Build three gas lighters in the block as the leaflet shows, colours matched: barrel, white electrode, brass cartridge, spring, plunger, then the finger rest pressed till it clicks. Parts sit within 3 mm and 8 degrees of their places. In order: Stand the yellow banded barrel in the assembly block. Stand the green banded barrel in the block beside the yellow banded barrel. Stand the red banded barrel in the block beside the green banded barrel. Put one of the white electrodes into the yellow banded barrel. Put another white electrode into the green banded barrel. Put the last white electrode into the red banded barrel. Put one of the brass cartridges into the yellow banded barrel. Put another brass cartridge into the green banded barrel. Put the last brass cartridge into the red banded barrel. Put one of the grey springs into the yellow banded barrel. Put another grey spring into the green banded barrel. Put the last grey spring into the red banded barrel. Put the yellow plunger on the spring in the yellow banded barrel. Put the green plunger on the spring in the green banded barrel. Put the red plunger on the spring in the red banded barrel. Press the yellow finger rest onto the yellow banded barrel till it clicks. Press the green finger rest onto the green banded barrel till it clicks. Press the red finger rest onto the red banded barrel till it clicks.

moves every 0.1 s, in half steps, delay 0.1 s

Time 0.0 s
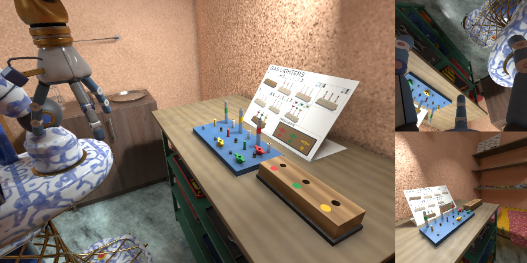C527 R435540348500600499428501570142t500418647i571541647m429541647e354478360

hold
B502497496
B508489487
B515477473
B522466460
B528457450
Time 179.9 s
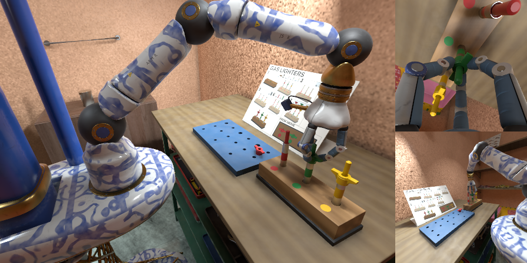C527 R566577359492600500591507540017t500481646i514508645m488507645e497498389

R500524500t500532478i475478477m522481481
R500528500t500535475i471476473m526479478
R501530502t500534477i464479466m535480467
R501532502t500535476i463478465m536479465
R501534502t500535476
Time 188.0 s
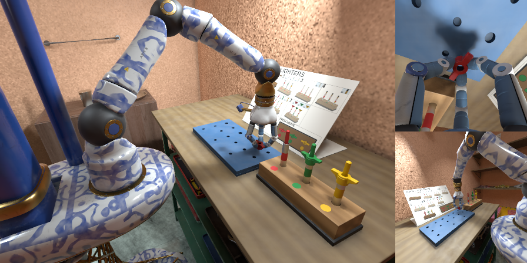C527 R548596410500600500596500529017t500481646i514509645m488508645e478493414

hold
R501480497
R502458492500498500500
R506436477i488487492m510490494
R511422459501496502500e491478475
R517414446501494504500
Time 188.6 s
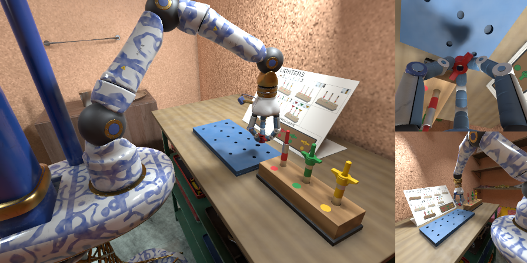C527 R549586406500600501595500530017t500481646i514509645m488507645e476490411

R519414437500490507500
R522418428501488509500
R525422424503488508500
R523432425502490506500i489486492m509490494
R521448429499490506500
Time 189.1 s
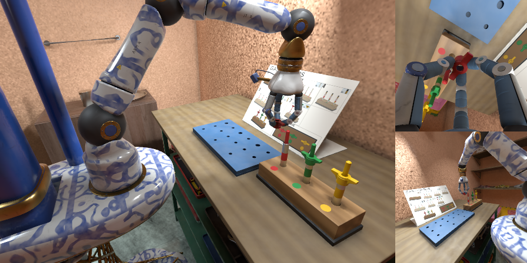C527 R555564388494600502592505539017t500481646i514509645m488507645e479486401

R517478449
R510504467
R505510485500500500500
hold
hold
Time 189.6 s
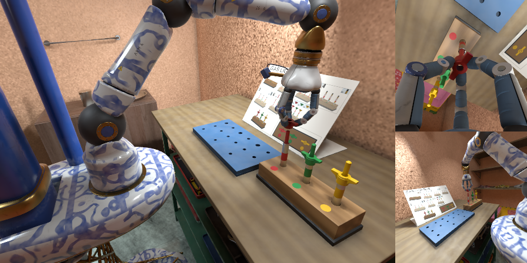C527 R557561378492600501590507542017t500481646i514508645m488507645e484488395

hold
R501506502497502499500t500516492i490486492m508490494
R501514502496504498500
R501522502
R500526500m507490495
R500528500e508510512
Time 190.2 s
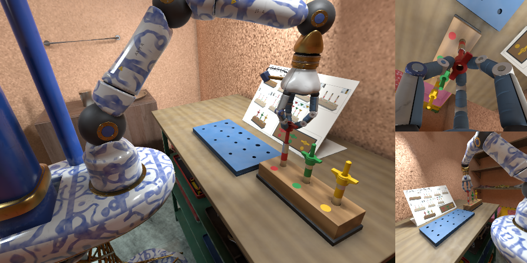C527 R558563379493600500591507541017t500480646i515508645m488507645e484488396

R500528500
R498526501
R499524498
R500518500
R500514500i491486493m506490496
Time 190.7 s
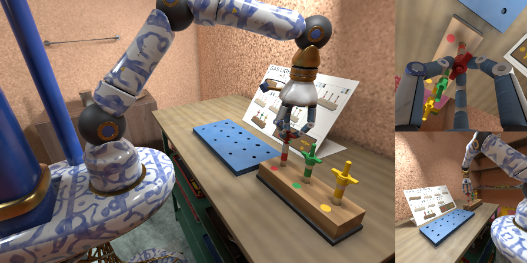C527 R558571379493600500591507541017t500480646i515508645m488507645e485490398

R500510500
R500508500
R500508500
R500508500
hold
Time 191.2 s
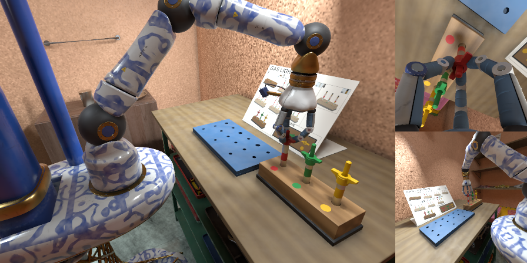C527 R558574379493600500591507541018t500480647i515508645m488507646e486491398

R500502500t500517492m505489495
hold
hold
R500506500t500524487i486484490m510487492
R500514500t500534477i473478477m524480480
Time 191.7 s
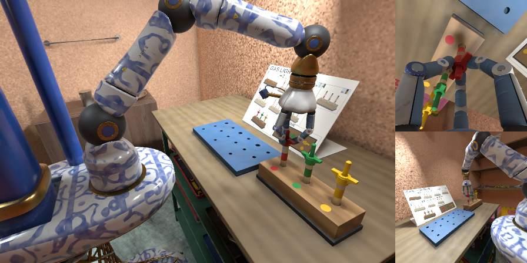C527 R558575379493600500591507541018t500480647i515508645m488506646e486491398

R500518500t500541469i465474465m532476468
R500520500t500540468i464474464m532476468
R499520498t501539470i464474463
R499524498t501537473m531476469
R500528500
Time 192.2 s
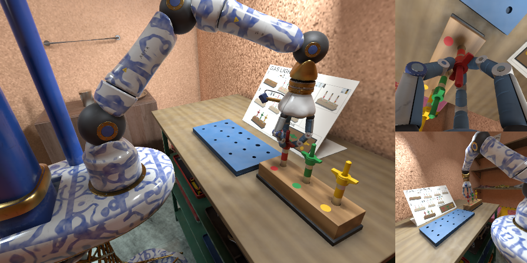C527 R558578379493600500591506541015t500482645i514509645m489507645e487492399

R501532502t500535476i461477462m537478462
R501534502
R501536502
Rm535479464
R499528503
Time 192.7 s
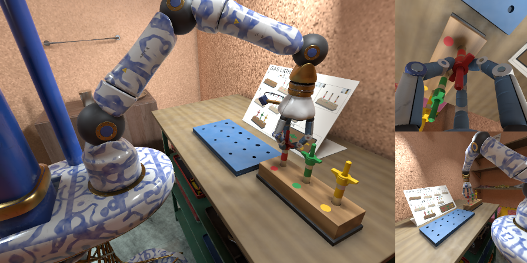C527 R558579378493600500591506541014t500482645i512510644m491506642e488492399

R499518503m534479466
R499506503
R499498503
R499490503
R501486502
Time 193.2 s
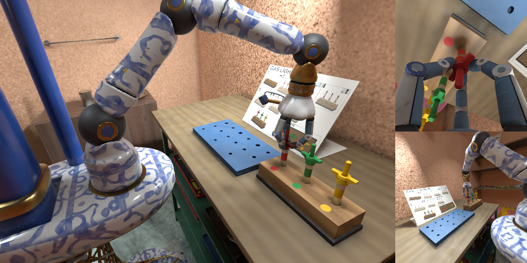C527 R558579378493600500591507541014t500482645i512511644m491506643e487492398

R500486500
R500492500i464474463m535479464
hold
R500498500
hold
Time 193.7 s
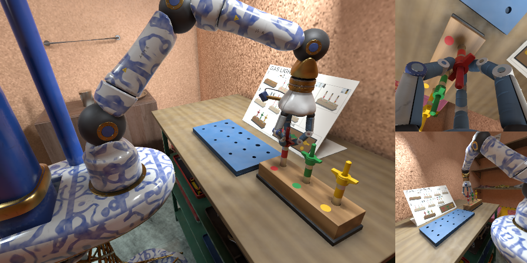C527 R558577379493600500591507541014t500482645i511511644m490506643e487491398

hold
hold
hold
hold
hold
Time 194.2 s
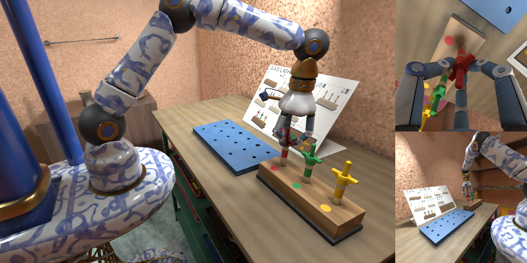C527 R558576379493600500591507541014t500482645i511511644m490506643e487491398

hold
hold
R500502500498496501500
R500504500498492501500
R500508500498488501500
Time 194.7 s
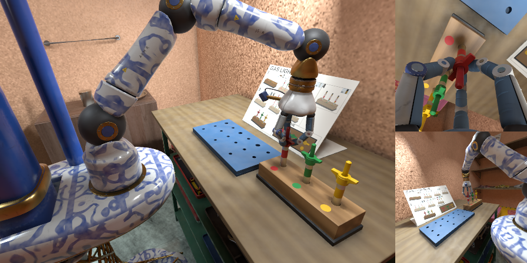C527 R558577378493600499591507542014t500482645i511511644m490506643e487491398

R499508498500486500500
R499508498499488498500i465473463m536480463
R499504498497492499500t500528483i471479475m530483475
R500502500t500510496i489492494m512493494
R500502500500498500500t500499500i500500501m500500501
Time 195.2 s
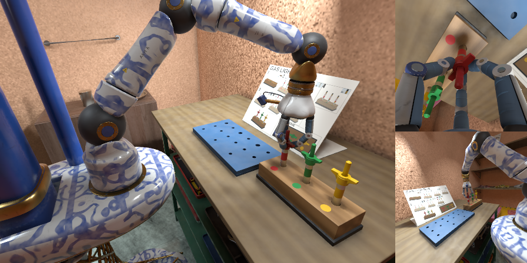C527 R558578378493600497586508551014t500482645i511511644m491506643e487491398

R500502500t500499500i501501500m499500500
Rt500499499m499501499
Rt500499499i501501499m499501499
Rt500495500i505503500m493504501
Rt500489500i513504501m486508502
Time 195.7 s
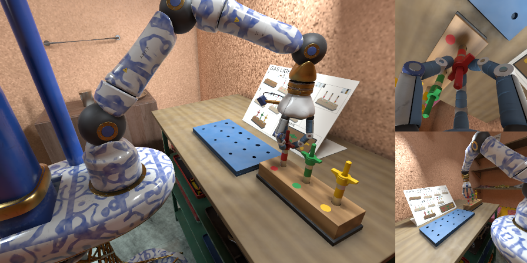C527 R558579378493600497585508551020t500478646i514512645m488507644e487492398

Rt500490501m486508503
R500496500t500495501m491505502
R500492500i504500501m496502501
R500488500
R500482500t500498500i502500501m497501500
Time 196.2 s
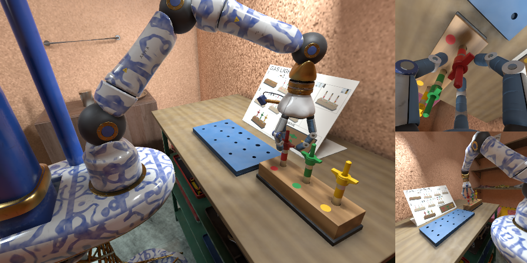C527 R558578378493600497585508551045t500469647i526516646m474515646e487491398

R500470500t500498500i502501500
R500456500e493494500
R499436498e489490498
R496420498
R479412490
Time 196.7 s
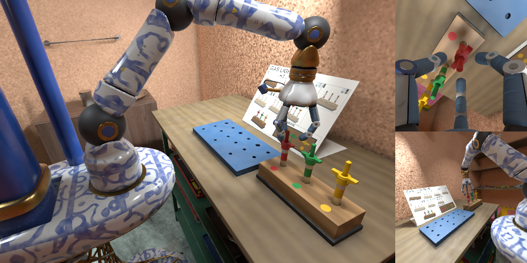C527 R558568378493600497585508551050t500467647i528517646m472516647e484489398

R460416483t500497500i502501500m498502500
R444432477t500495500i504502500m496503500
R438452471
R448468475
R463480484
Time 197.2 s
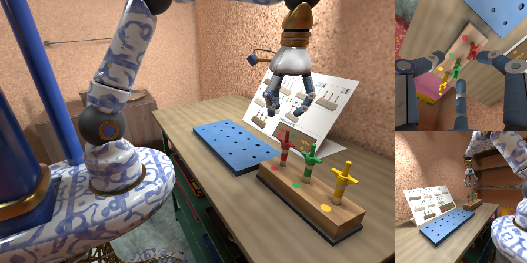C527 R547549374494600497586507551057t500463647i531518647m469519647e472479392

R480490491m499500500
hold
hold
hold
hold
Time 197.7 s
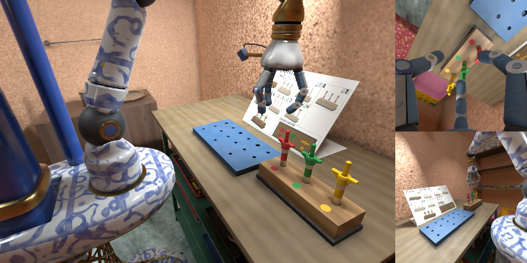C527 R542546371493600497586507551060t500462647i532519647m467519647e467476390

hold
hold
hold
hold
hold
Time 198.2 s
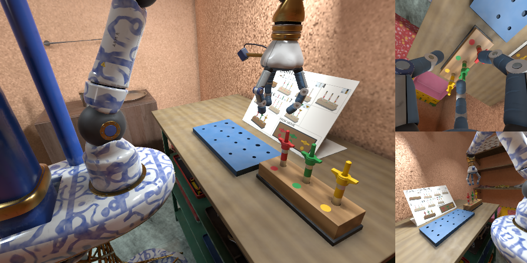C527 R542546371493600497586508551060t500462647i532519647m467519647e467476390

hold
hold
hold
hold
hold
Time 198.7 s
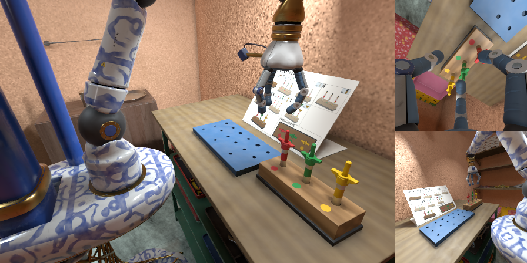C527 R542546371493600497586508551060t500462647i532519647m467519647e467476390

done
